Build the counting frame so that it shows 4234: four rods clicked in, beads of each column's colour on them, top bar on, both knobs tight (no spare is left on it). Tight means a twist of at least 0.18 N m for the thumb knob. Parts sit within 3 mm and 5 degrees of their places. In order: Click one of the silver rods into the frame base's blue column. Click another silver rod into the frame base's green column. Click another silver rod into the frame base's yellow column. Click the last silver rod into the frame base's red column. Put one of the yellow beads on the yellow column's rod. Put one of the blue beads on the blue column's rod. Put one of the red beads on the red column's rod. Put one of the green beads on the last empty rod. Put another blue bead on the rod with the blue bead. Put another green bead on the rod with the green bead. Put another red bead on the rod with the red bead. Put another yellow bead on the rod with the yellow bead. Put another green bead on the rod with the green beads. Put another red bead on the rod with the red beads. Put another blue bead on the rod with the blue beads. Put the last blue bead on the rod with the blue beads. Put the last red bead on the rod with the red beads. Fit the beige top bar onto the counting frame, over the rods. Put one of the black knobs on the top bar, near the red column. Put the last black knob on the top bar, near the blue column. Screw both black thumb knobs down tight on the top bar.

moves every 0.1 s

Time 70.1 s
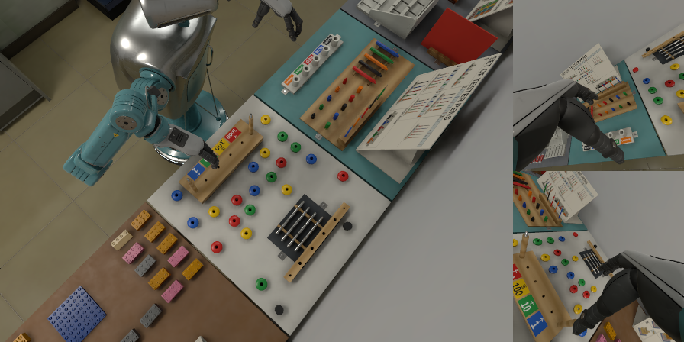C572 R461692328500600500593500465096t515488623i521606624m504606625e390695322 L515676416500600500407500536096t515512623i521394624m504394625e506659489

hold
R499498500 L499497500e502501498
R498491501e494489503 L498491501e504500494
R498483501e490478506 L497484501500500499500e504496492
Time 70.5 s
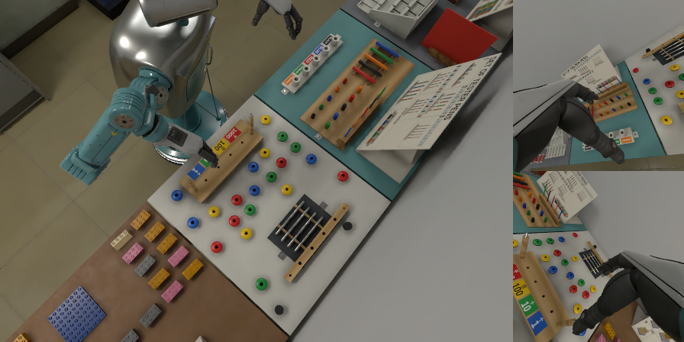C572 R461690328500600500594500465096t515488623i521606624m504606625e389693323 L515675416500600500407500536096t515512623i521394624m504394625e507659488

R498476501500500499500e487470508 L497477501e502492491
R498472501e487465510 L498472501e499488491
R499474500e489466509 L500474500e497487492
R500478500e491470507 L501478500e497486495
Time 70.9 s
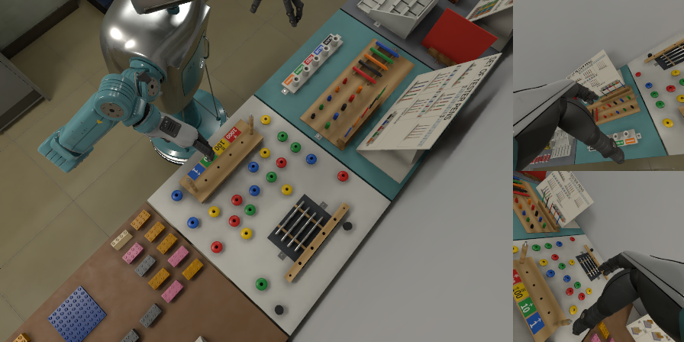C572 R460679328501600500594499465096t515488623i521606624m504606625e384679327 L514663416501600500407501536096t515512623i521394624m504394625e507655485

R501479500e491471506 L501479499e496485496
R501478500e492470507 L500478499e495484497
R501479500e493471506 L500479500e495484498
R501479499e493472506 L501480500e495483499
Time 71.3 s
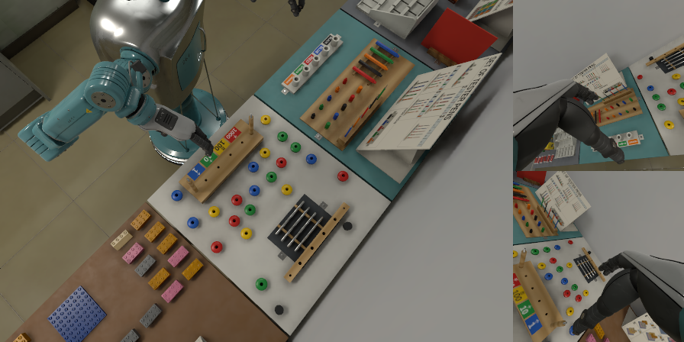C572 R460669328501600500594499465096t515488623i521606624m504606625e381666330 L514653416501600500407501536096t515512623i521394624m504394625e505648483

R501480499e494472506 L502480499e495483499
R501483499e494474505 L502483499500500500500e496485499
R502489499e495479502 L502489499500500501500e499487501
R502496499500500501500 L503496499
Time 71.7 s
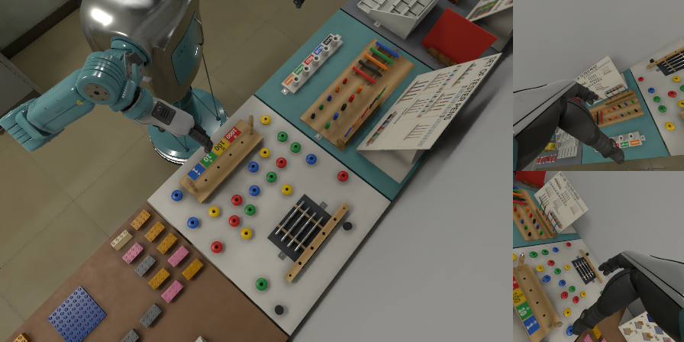C572 R461663328501600500593500465096t515488623i521606624m504606625e378655332 L515647416500600500407500536096t515512623i521394624m504394625e503641483

hold
R501501500500500500500
L500499500
hold
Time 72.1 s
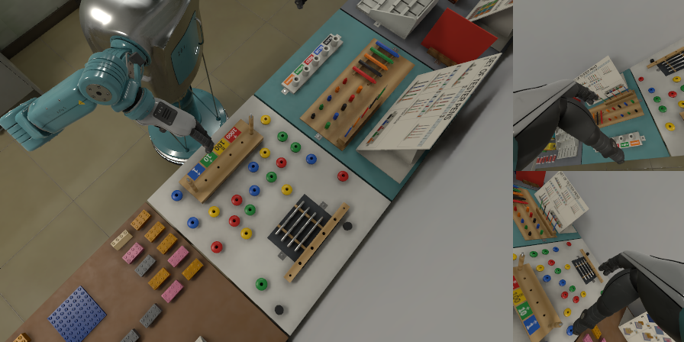C572 R461663328500600500594500465096t515488623i521606624m504606625e378654332 L515647416500600500407500536096t515512623i521394624m504394625e503641483

B500499499
B503495492
B509487479
B516476463
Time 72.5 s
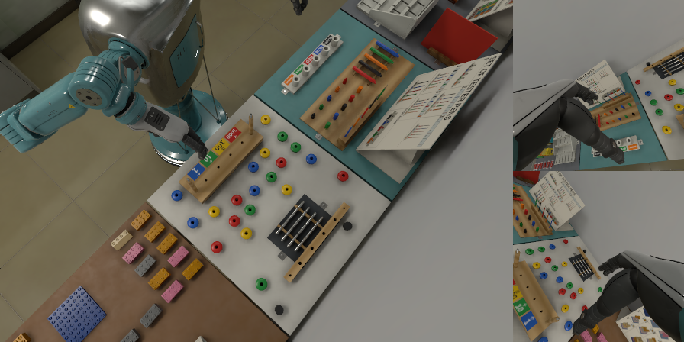C572 R456662322500600500592500460096t515488623i521606624m504606625e375654330 L514647407500600500408500540096t515512623i521394624m504394625e505641477

R500501496 B521467450
B525460440
B527456433
B527454430
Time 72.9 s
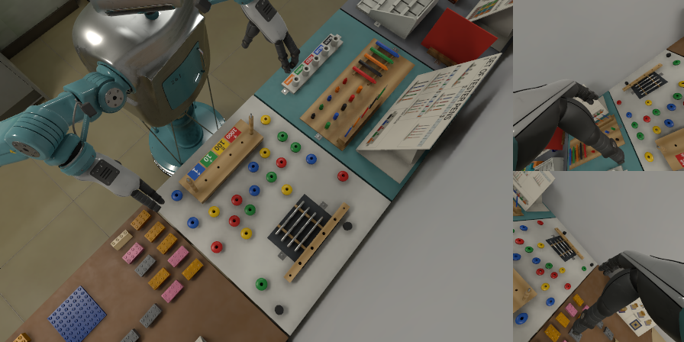C572 R433662293500600500583500444096t515488623i521606624m504606625e356654317 L506647366500600500417500556096t515512623i521394624m504394625e510641440

B527455431
B525458436
B522463444
B518471455
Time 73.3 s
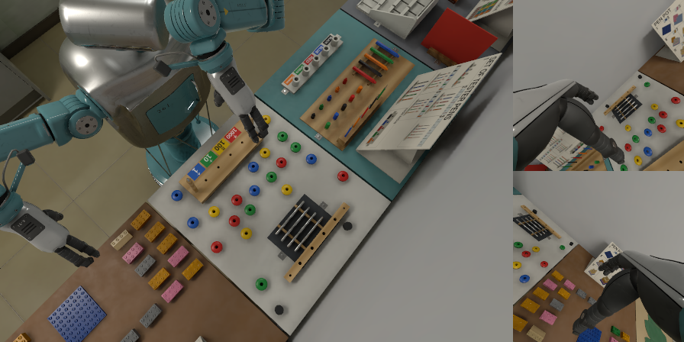C572 R404663270500600500571500429096t515488623i521606624m504606625e332654308 L490647328500600500429500571096t515512623i521394624m504394625e507641398

B513480468
B507489482
hold
hold
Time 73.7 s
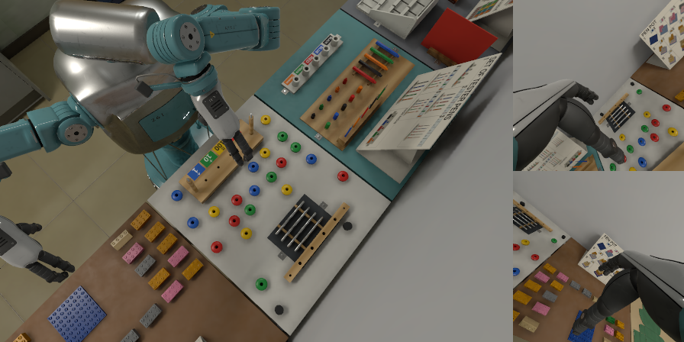C572 R396663265500600500567500426096t515488623i521606624m504606625e324654307 L484647319500600500433500574096t515512623i521394624m504394625e504641385

hold
hold
hold
hold
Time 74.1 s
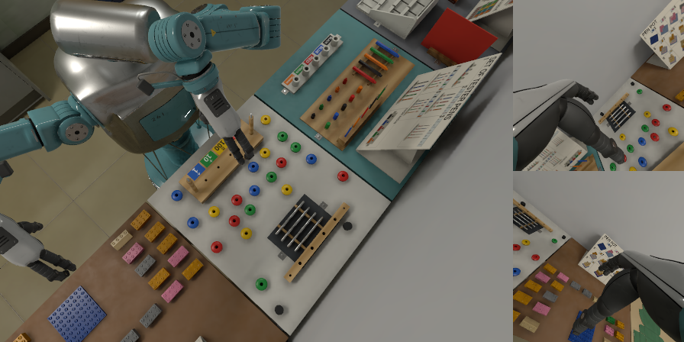C572 R397663266500600500568500426096t515488623i521606624m504606625e324654307 L485647320500600500433500574096t515512623i521394624m504394625e504641386

hold
L503506498t500498501i500502501m500503500e504501503
L506514496499500499500t500492501i500508501m500508500e509501507
L510522494499499499500t500489501i500511501m500512500e512502509
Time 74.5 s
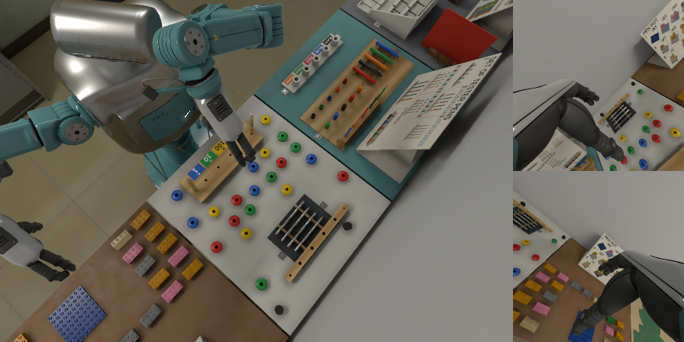C572 R396663266500600500567500426096t515488623i521606624m504606625e324654307 L486651318501600499433501574092t515507624i521400626m504399625e506641387

L513529492499499499500t500488500i500513500m500512500e514502511
L516538489498499498500t500488500i500511500m500512500e515502513
L518544487498498498500t500488500i500511500m500512500e516507511
L520547487498498498500t500486500i500512500m500512500e517515504
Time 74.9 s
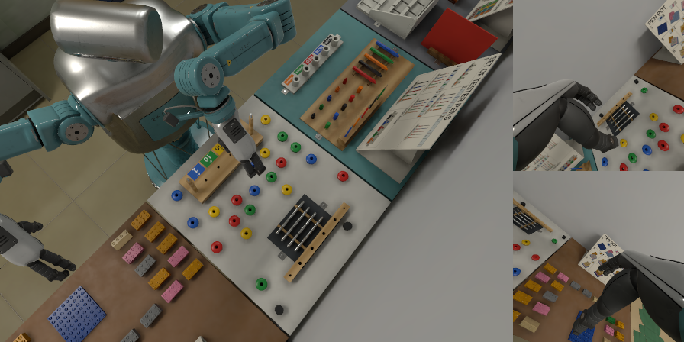C572 R396663266500600500567500426096t515488623i521606624m504606625e324654307 L492665314503600498431504572066t515494624i521413626m504413625e512643391

L521548487497499498500t500487500i500511500m500512500e518520500
L521548487497499498500t500489500i500512500m500512500
L520548486498498498500t500491500i500512500m500512500
L520548486498498498500t500491500i500512500m500512500e514530493
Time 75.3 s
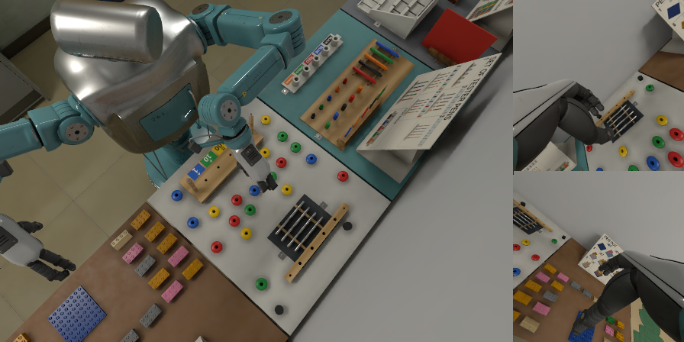C572 R397662266500600500567500426096t515488623i521606624m504606625e324654307 L502688308507600494429509570034t515479624i521430626m504429625e519652390

L520548486497498498500t500491500i500511500m500512500
L521548487497499498500t500490500i500506500m500505500
L520547487498499498500t499500500i500502500m500501500
L520548486498498497500t500491498i500508498m500504499
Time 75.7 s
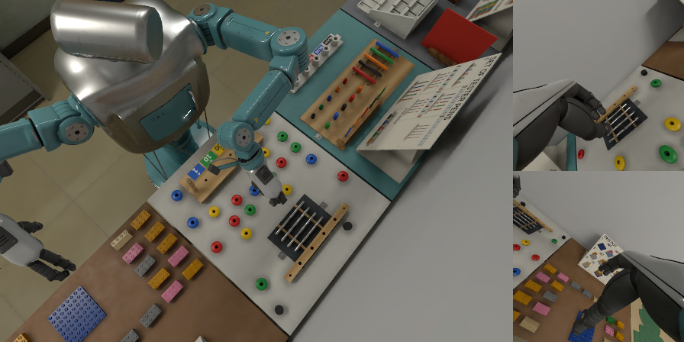C572 R397662266500600500567500426096t515488623i521606624m504606625e324654307 L511709302510599491428513568019t515471624i521438626m504437625e524665388

L520548486497498497500t500499500i500502500m500503500e504525494
L520548487497499498500t501494499i500504499m500502499e503525494
L520547487498499498500t502484495i499510497m500505498e502525495
L519548487498498498500t500499500i500499500m500501500e500526494
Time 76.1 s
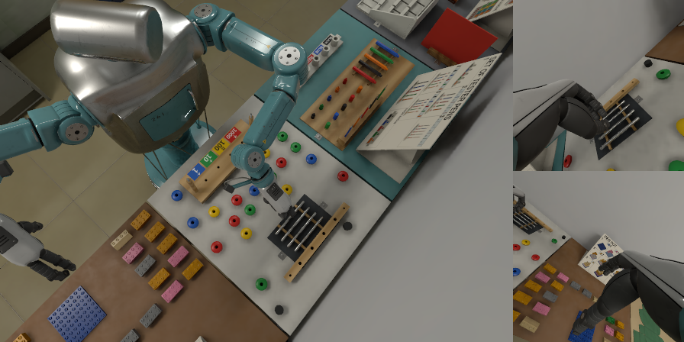C572 R397662266500600500567500426096t515488623i521606624m504606625e324654307 L520729296513598488427518566001t516460622i521447623m504442624e525676385

L518546488498498498500t500494498i500503499m500503499e498526493
L513541491498499498500t499508503i501493502m500497502e498524494
L508535495m500497501e498521496
L504525498e499515498
